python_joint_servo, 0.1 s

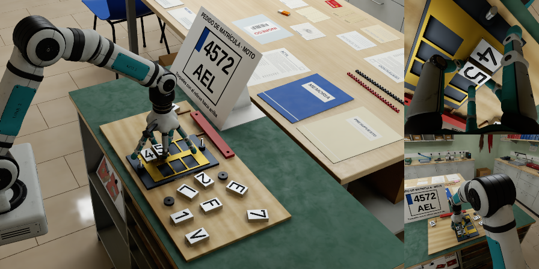R joints -16 25 104 -2 52 -64, 558 134 893, -3 -3 -100, 17 99 -4, 54, tips 0 -36 146, 96 -31 143, 22 30 146, -18 25 145, -94 -31 143. Torso joints 606. Base. Camera 199 -1145 1990, 28 73 -62, 94 -35 1
arm.servo_j([-0.272, 0.444, 1.823, -0.028, 0.908, -1.112])
arm.gripper.move(0.054)
arm.move_thumb(0.000, -0.036, 0.146)
arm.move_index(0.096, -0.031, 0.143)
arm.move_middle(0.022, 0.030, 0.146)
arm.move_ring(-0.018, 0.025, 0.145)
arm.move_little(-0.094, -0.031, 0.143)
torso.move(0.606)
base.move(0.000, 0.000, 0.000)

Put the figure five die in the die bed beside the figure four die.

arm.servo_j([-0.260, 0.447, 1.821, -0.001, 0.903, -1.132])
arm.gripper.move(0.039)
arm.move_thumb(0.000, -0.032, 0.144)
arm.move_index(0.101, -0.033, 0.139)
arm.move_middle(0.018, 0.025, 0.145)
arm.move_little(-0.095, -0.031, 0.143)
